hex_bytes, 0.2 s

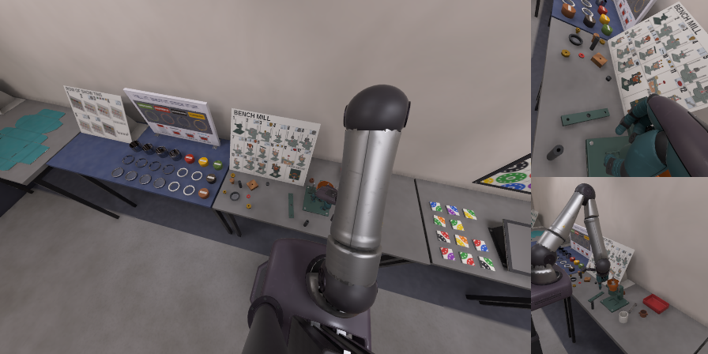R 236 741 309, -2 100 2, -67 -3 75, 17, tips 15 24 124, 15 70 125, 6 43 74, -10 40 66, -21 39 59. Base. Camera 1716, 0 85 52, 100 0 0

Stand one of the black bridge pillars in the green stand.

9277B19B38008067F5ECA80C8847E880F77F7E27FC8017DE8008067F2800800800800800800
